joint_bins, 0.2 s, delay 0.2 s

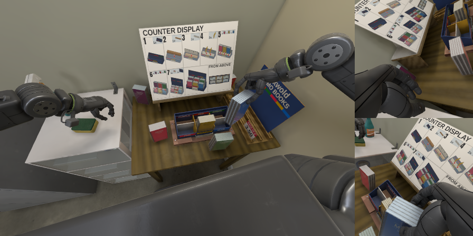R joints 118 104 -103 131 106 -72 15, 344 -316 270, -22 27 -94, 93 34 -12, 33, tips 14 17 104, 20 63 105, 6 63 105, -8 36 47, -18 35 43. L joints 112 63 -123 121 87 -37 7, 462 179 179, 0 0 -100, -64 77 0, 13, tips 13 -27 105, 20 -52 106, 5 -52 105, -8 -34 55, -18 -32 50. Torso joints 766. Base. Head -15 57. Camera 120 -19 592, 53 -14 -84, -26 -97 0

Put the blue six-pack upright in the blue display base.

115 127 116 136 91 152 170 58 128 128 128 128 128 128 128 128 128 128 128 128 128 128 128 128 128 128 128 128 128 128 41 128 128 128 128 128 128 128 128 128 128 128 128 128 128 128 128 128 128 128 128 128
